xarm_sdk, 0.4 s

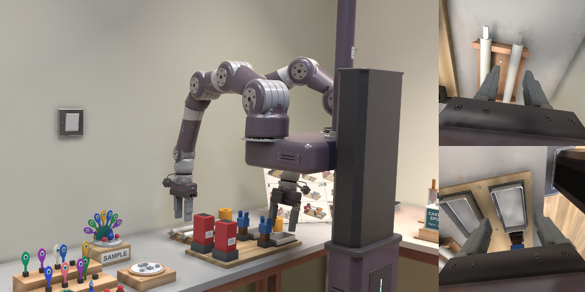R 216 -99 71, 0 18 -98, -100 -1 -1, 76. L 498 103 80, -1 0 -100, 100 -1 -1, 43. Base. Camera -815 1225 509, 71 -70 -10, -70 -71 2
right.set_servo_cartesian([216.4, -98.9, 70.7, -179.6, 10.4, -89.6])
right.set_gripper_position(689)
left.set_servo_cartesian([498.4, 103.1, 80.3, -179.6, -0.2, 89.6])
left.set_gripper_position(386)
base.move(0.0, 0.0, 0.0)

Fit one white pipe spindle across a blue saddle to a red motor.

right.set_servo_cartesian([216.3, -99.0, 70.7, -179.6, 10.4, -89.6])
left.set_servo_cartesian([500.1, 105.6, 70.9, -179.9, 0.0, 89.7])
base.move(0.1, 0.0, 0.0)
